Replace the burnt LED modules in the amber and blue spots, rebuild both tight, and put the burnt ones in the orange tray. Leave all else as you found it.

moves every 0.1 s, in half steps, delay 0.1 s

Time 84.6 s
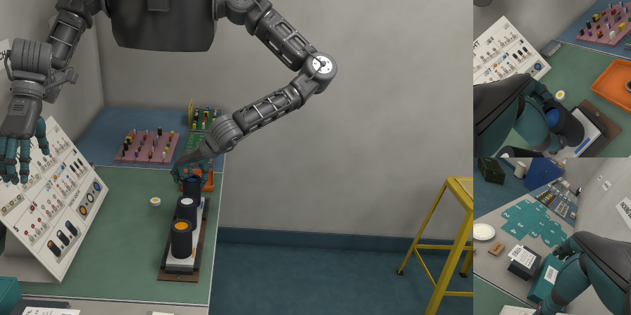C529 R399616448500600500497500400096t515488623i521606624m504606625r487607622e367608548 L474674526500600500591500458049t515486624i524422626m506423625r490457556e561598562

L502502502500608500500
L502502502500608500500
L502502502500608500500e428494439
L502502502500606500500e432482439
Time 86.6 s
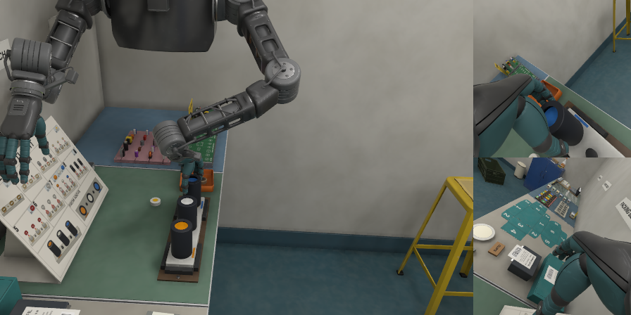C529 R399616448500600500497500400096t515488623i521606624m504606625r487607622e367608548 L474675526500600500475500403068t515495624i524412625m506411625r490460565e538596541

L502500500500386500500
L500500500500386500500e578498559
L500500500500386500500
L500498500500384500500
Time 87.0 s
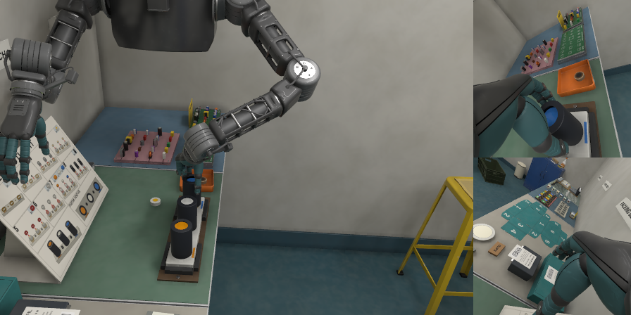C529 R399616448500600500497500400096t515488623i521606624m504606625r487607622e367608548 L475675526501600500563499423068t515495624i524412626m506411625r490460566e557597555

L502500502500390502500
L500500502500400502500
L500500502498408500500e542494562
L498500504498412500500e529516571
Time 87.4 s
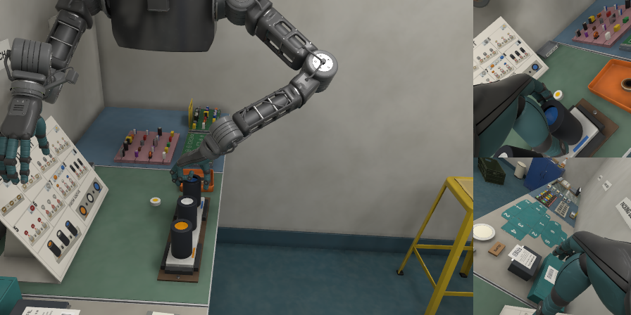C529 R400616448500600500497500400096t515488623i521606624m504606625r487607622e367608548 L475675526501600501599499489068t515495624i524412625m506411625r490460566e568595569

L498498504500414502500e517538583
L498500504500414502500e503552586
L498500502500414500500
L498500500500414498500
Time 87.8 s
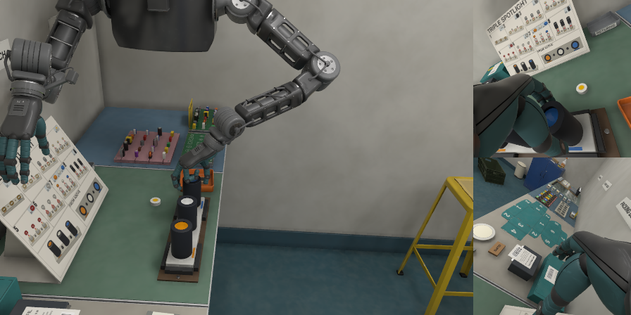C529 R400616448500600500497500400096t515488623i521606624m504606625r487607622e367608548 L475675527500600501587500549068t515495624i524412625m506411625r490460566e570604585

L498500498498408498500
L500500500498396498500
L500500502498386500500
L500498500498384498500
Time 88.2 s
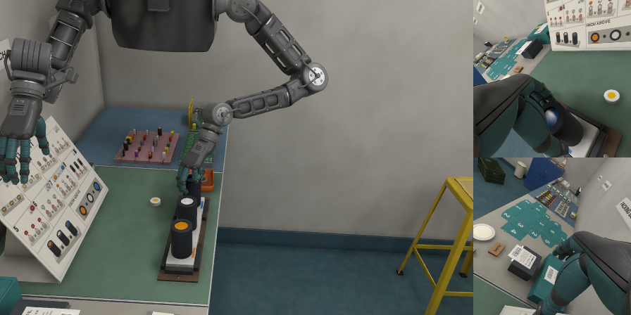C529 R400616448500600500497500400096t515488623i521606624m504606625r487607622e367608548 L475675527500600501545499590068t515495624i524412625m506411625r490460566e563614596

L500498500500384498500
L498500500500384498500t500498500i500501500m500501500
L498502502502384498500t500494500i500505500m500505500
L496500502502384498500e348542502
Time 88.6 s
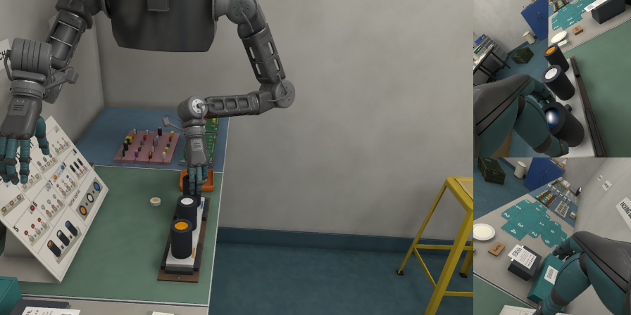C529 R400616448500600500497500400096t515488623i521606624m504606625r487607622e367608548 L475675527499600500454500589067t515494624i524412625m506412625r490460566e530635610

L496498502502398498500t500495500i500505500m500505500
L496498502500422498500t500495500i500505500m500505500
L496500502502452498500t500501500i500505500m500505500
L498500502502478498500t500501500i500505500m500505500
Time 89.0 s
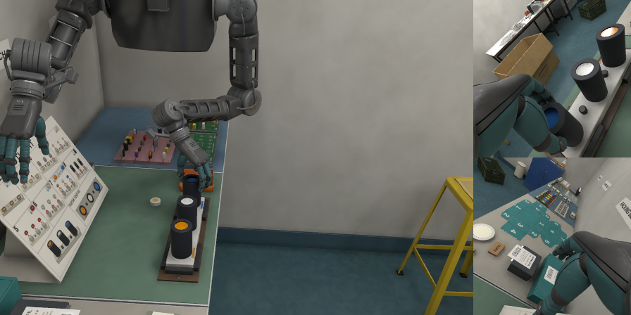C529 R399616448500600500497500400096t515488623i521606624m504606625r487607622e367608548 L475675527499600499409499542054t515488624i524419626m506419626r490460566e508638609

Li500501500m500505500
Lt500496500i499502500m500502499
Lt501489499i499505499m500504498r500500498
Lt501483498i499508499m500507498r500500497
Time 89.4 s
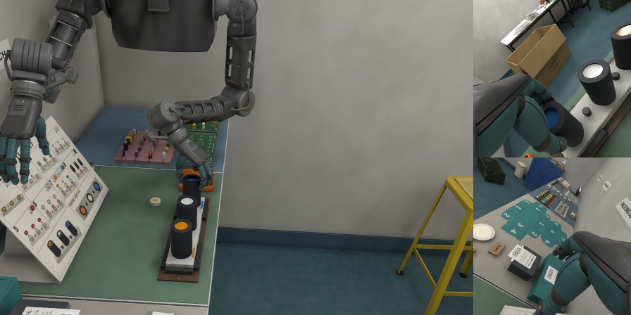C529 R400616448500600500497500400096t515488623i521606624m504606625r487607622e367608548 L475675527500600500407500537052t515488624i524421626m506421625r490460566e507638608

Lt501483498i499509499m500508498r500500497
L500500500500518500500t501483498i499511499m500510498r500500497
L502500498500546500500r500500497e560496504
L502500498500576500500r500500497
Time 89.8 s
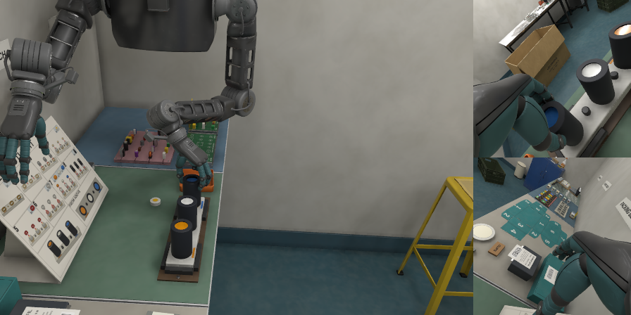C529 R399616448500600500497500400096t515488623i521606624m504606625r487607622e367608548 L475675527500600500411500545049t515486624i524422626m506422625r490460562e513638609

L502500496500598500500r500500497
L500500496498610500500e642462495
L500500498498614502500t501482497r500499498
L500500498500616502500
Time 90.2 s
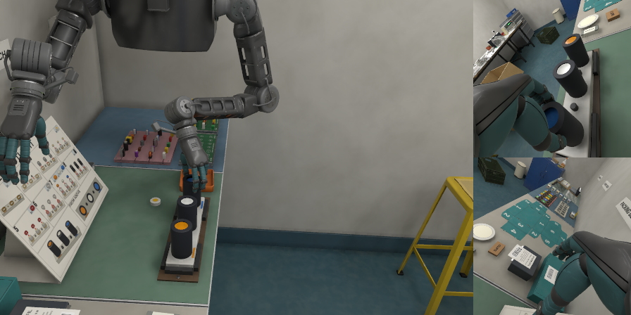C529 R399616449500600500497500400096t515488623i521606624m504606625r487607622e367608548 L475675527501600500462500593049t515487624i524423626m506423625r490460558e540631608

L498500498500616502500e630422451
L496500498500614502500r500499499
L496500500500614502500
L496500500500608502500
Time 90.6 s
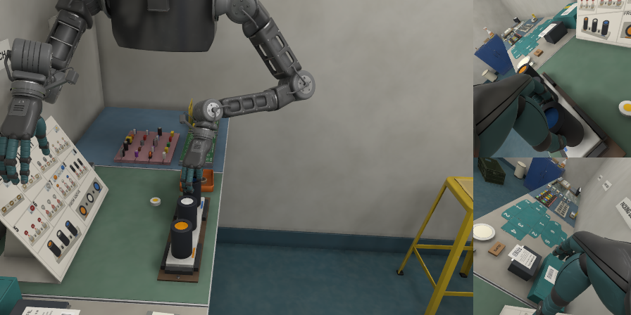C529 R400616448500600500497500400096t515488623i521606624m504606625r487607622e367608548 L475675526501600500543500590049t515487624i524423626m506423625r490458557e564614595

L498500500500596502500r500499499
L500500500502586502500
L500500500502582502500
L500500500500582502500e495468434
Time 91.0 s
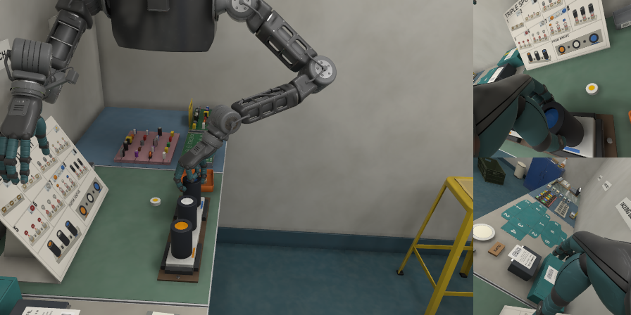C529 R399616448500600500497500400096t515488623i521606624m504606625r487607622e367608548 L475675526501600500591499542049t515487624i524423626m506423625r490457556e570601580

L500500502500586502500e487472429
L500500502500594500500e473480423
L500500502502600500500
L500500502502608500500
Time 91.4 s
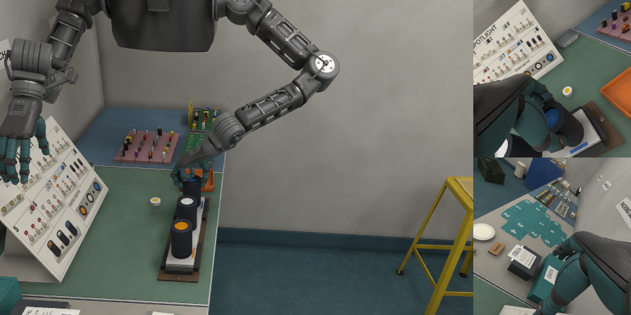C529 R399616448500600500497500400096t515488623i521606624m504606625r487607622e367608548 L475675526500600499598500480049t516486624i524422626m506423625r490457556e565598566

L500500502500614500500e431512427
L500500502500616500500
L500500502500616500500
L502500502500616500500
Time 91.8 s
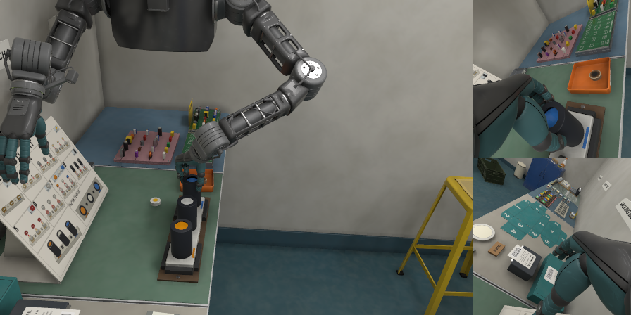C529 R399616448500600500497500400096t515488623i521606624m504606625r487607622e367608548 L474675527500600500552500415049t515486624i524422626m506423625r490457556e550600552

L502502500500616500500e426492443
L502502500500614500500
L504500500500612500500
L504500500500598498500e455482466
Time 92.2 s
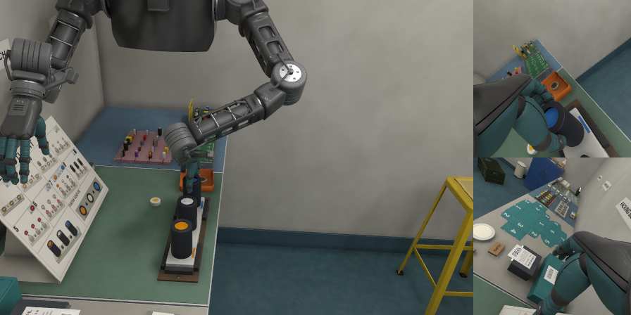C529 R399616448500600500497500400096t515488623i521606624m504606625r487607622e367608548 L475675527499600500472500404049t515486624i524422626m506423625r490457556e536598542

L502500500500578498500t500486499i499508499m500507499e463468465
L502500498500546500500t500494500i500503500m500503500
L500500498t500501500i500499500m500499500
L498500498500500500500t501503500i500497500m500497500
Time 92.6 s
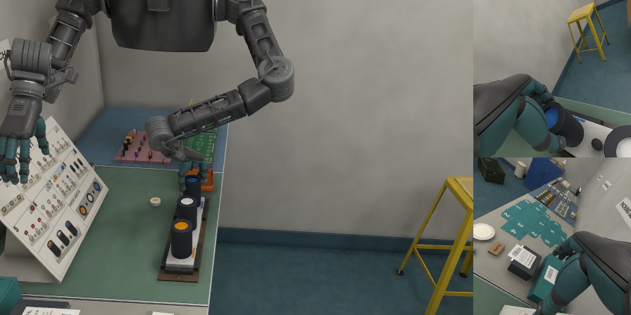C529 R399616448500600500497500400096t515488623i521606624m504606625r487607622e367608548 L475675527500600500431500427049t514487624i524422626m506423626r490457556e532593537

Lt501504500i500495500m500495500
Lt501509500i500489500m500489500r500502504
L500502500500494500500t501506500i500492500m501491500r500501505
L500502500500470500500t500503500m501495500r500501505e510500504
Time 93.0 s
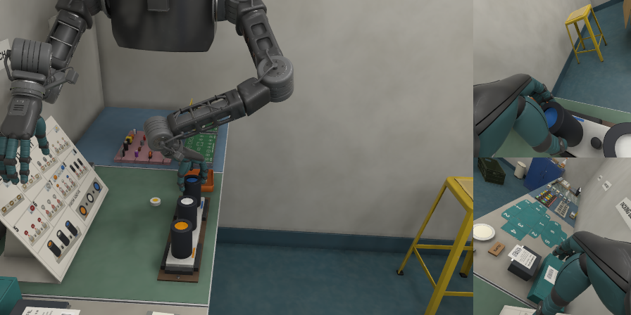C529 R399616448500600500497500400096t515488623i521606624m504606625r487607622e367608548 L475675526500600500431500427061t515492624i524416626m506416626r490458557e531594537

L500500500500440500500r500501506
L500498500500412500500m500501500
L500500500500396500500t500499500r500501503
L502500500500388500500e564510541
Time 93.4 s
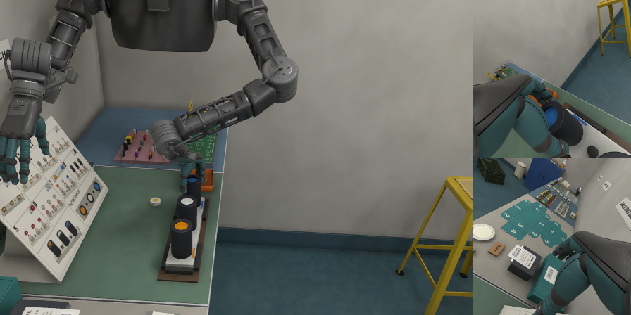C529 R399616448500600500497500400096t515488623i521606624m504606625r487607622e367608548 L474675526500600500474500404069t515495624i524411626m506411626r490460565e539596542

L502500498500386500500r500500501
L500500500500386500500
L500500502500386502500e580498563
L500500502500384502500
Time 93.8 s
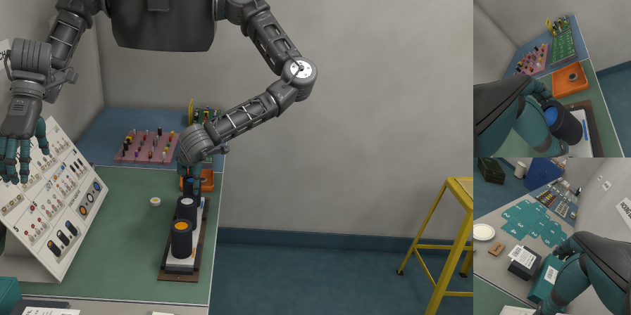C529 R400616448500600500497500400096t515488623i521606624m504606625r487607622e367608548 L475675526501600500553499415068t515495624i524411626m506412626r490460566e554597553

L502498500500386500500
L500500502500394500500
L498500502500402502500
L500500502500410502500e537504565
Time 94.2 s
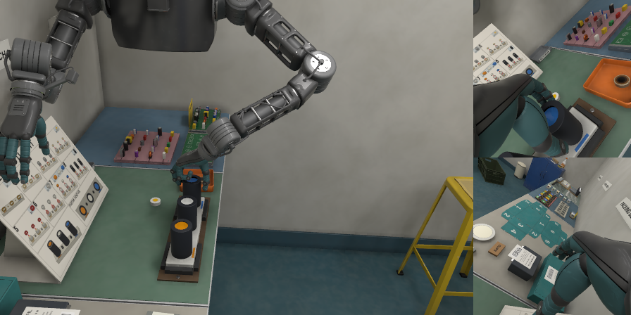C529 R399616448500600500497500400096t515488623i521606624m504606625r487607622e367608548 L475675526501600500598499479068t515495624i524411626m506412626r490460566e567594566

L500498502500416500500e523526575
L498500504500418500500e511546584
L498500504498418500500e499552582
L498500502498416500500
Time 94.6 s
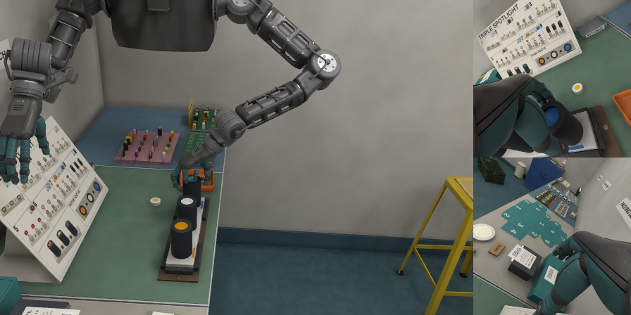C529 R399616448500600500497500400096t515488623i521606624m504606625r487607622e367608548 L475675526500600501592500540068t515495624i524411626m506412626r490460566e570602583

L498500500498414500500
L498500500500404498500
L498500500500392498500
L498498500498384498500
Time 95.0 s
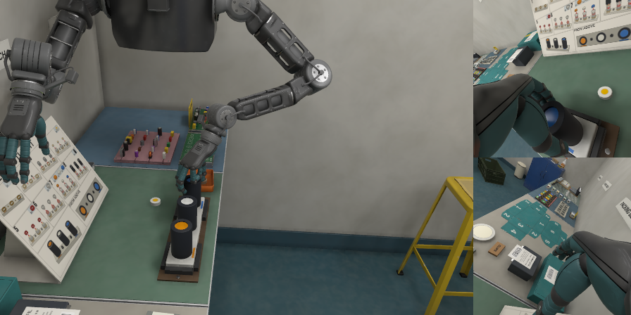C529 R400616448500600500497500400096t515488623i521606624m504606625r487607622e367608548 L475675527500600501548499588068t515495624i524411626m506412626r490460566e562616597

L500500500498382498500
L500500500500384498500
L500500502500384498500t500495500i500503500m500505500e357566528
L498500502500384498500
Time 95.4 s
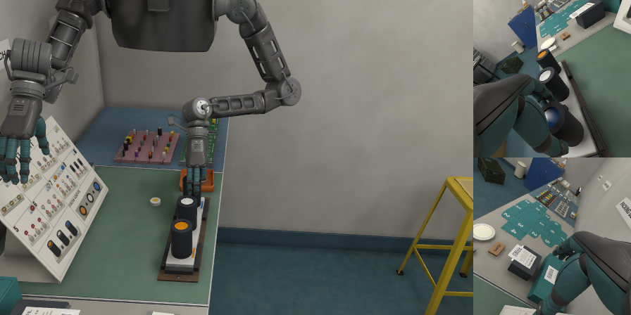C529 R399616449500600500497500400096t515488623i521606624m504606625r487607622e367608548 L476675527499600500467500594068t515495624i524411626m506412626r490460566e536633609

L496498502502386498500t500495500i500503500m500505500
L496498502502406498500t500495500i500504500m500505500e376522489
L496498502502430498500m500505500
L498500502502460498500t500501500i500504500m500506500
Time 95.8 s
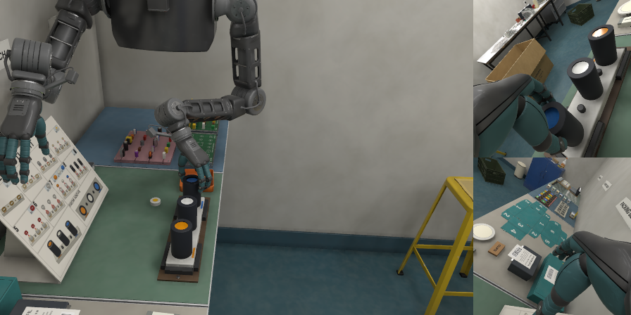C529 R399616448500600500497500400096t515488623i521606624m504606625r487607622e367608548 L475675527499600500412499548056t515489624i524416626m506419626r490460566e511638608

Li500504500m500506500
Li500504500m500501500
Li500505499
L498500500500500500500i500506499m500500499
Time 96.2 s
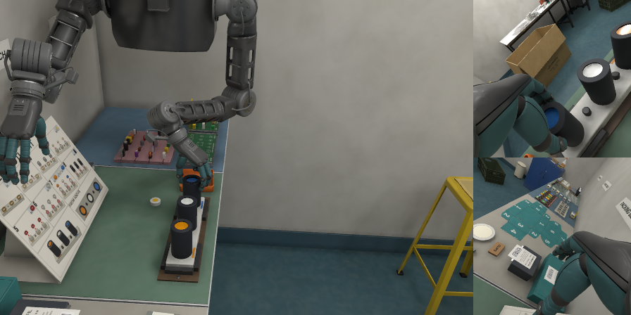C529 R400616448500600500497500400096t515488623i521606624m504606625r487607622e367608548 L475675527500600500407500537053t515490624i524421626m506422626r490460566e508638608

Lt500497500i499502500m500503499
Lt501490500i499504500m500506499r500500498
L498500500500510500500t501483498i499507499m500509498r500500497
L500500500500534500500t501483498i499509499m500510498r500500497
L502500498500562500500t501483497i499511498m500511497r500500497e580492505
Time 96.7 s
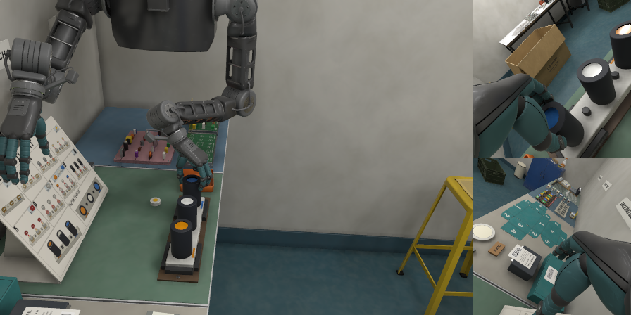C529 R399616448500600500497500400096t515488623i521606624m504606625r487607622e367608548 L475675527500600500408500539050t515487624i524422626m506423625r490460564e509638608

L502500496500590500500r500500497
L500500496500608500500r500500497
L498498498498614502500t500481498i499509499m500509498r500500497e643454489
L498498498500614502500
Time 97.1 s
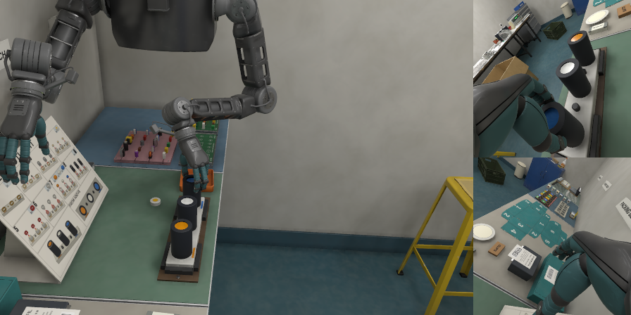C529 R400616449500600500497500400096t515488623i521606624m504606625r487607622e367608548 L475675526501600500455500589049t515488624i524423625m506424625r490460560e537632608

L498500500500614502500r500499498e634424457
L496500500500616502500
L498500502500616502500
L498500502500612502500r500499499
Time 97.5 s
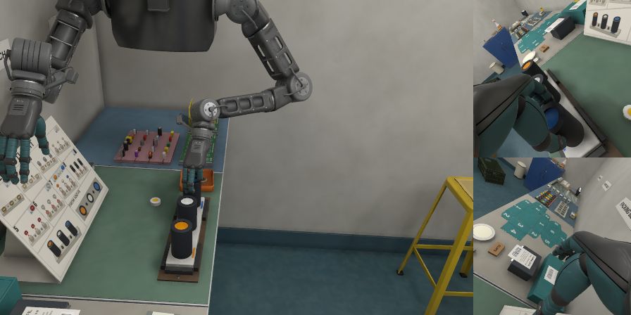C529 R400616448500600499497499400096t515488623i521606624m504606625r487607622e367608548 L475675526501600500536500593049t514487624i524423625m506424625r490459558e562615597

L498500502502600502500
L500500502502590502500
L500500500502584502500m500511497r499499499
L500500500500582502500
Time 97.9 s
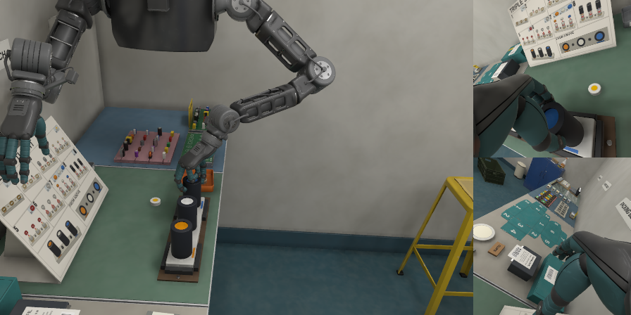C529 R399616448500600499497499400096t515488623i521606624m504606625r487607622e367608548 L475675526501600500588499547049t514487624i524423625m506423626r490458557e570602581

L500500500500582502500e491472434
L500500502502590500500e479472421
L500500500502598500500
L500500500500606502500
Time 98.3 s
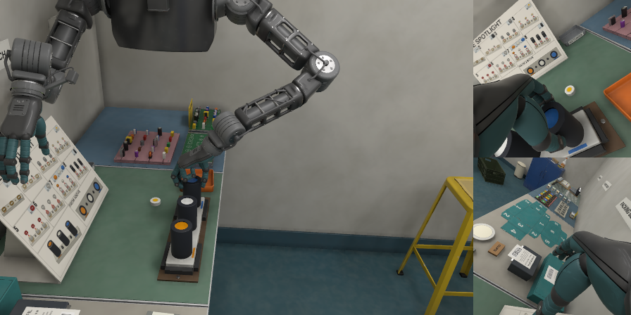C529 R399616448500600500497500400096t515488623i521606624m504606625r487607622e367608548 L474675526501600500599499487049t514487624i524423625m506423625r489457556e566597567

L500500502500612502500e437512430
L502500502500614500500
L502500500500616500500
L502500500500616500500
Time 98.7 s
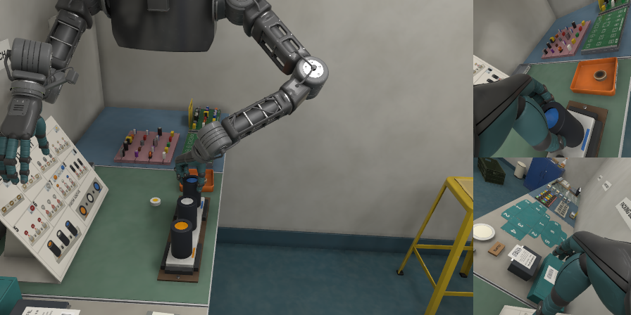C529 R399616448500600500497500400096t515488623i521606624m504606625r487607622e367608548 L474675527500600500559500419049t514487624i524423625m506423625r489457556e552599553

L502500500500614500500e424494439
L502500500500614500500t502483497
L504500500500614500500
L502500500500604500500
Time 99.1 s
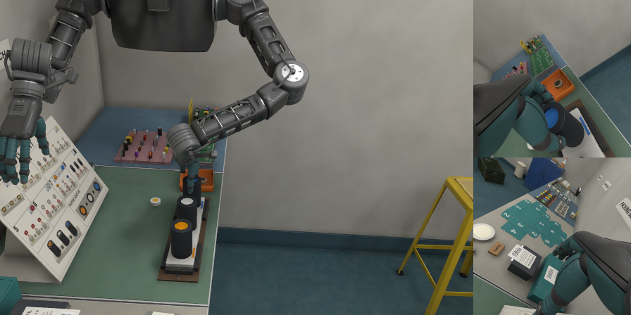C529 R399616448500600500497500400096t515488623i521606624m504606625r487607622e367608548 L475675527499600500480500402049t514487624i524423625m506424625r489457556e538598542

L502500498500588498500e461478470
L502500498500560498500t501491499i500505499m500505499e473474475
L500500496500526500500t500499500i500499500m500499500
Lt500502500i500497500m500497500
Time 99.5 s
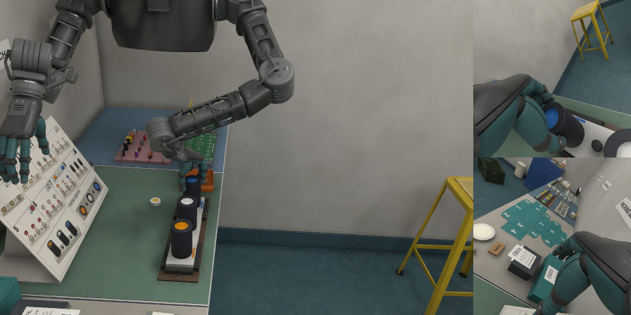C529 R399616449500600500497500400096t515488623i521606624m504606625r487607622e367608548 L475675527500600500433500426049t515488624i524423625m506424625r489457556e532595538

Lt500504500i500496500m500496500
L498500498t500509500i500490500m500489500r500501502
L498500500500496500500t500506500m501488499r501502506
L498500502500480500500m501493500r501503507
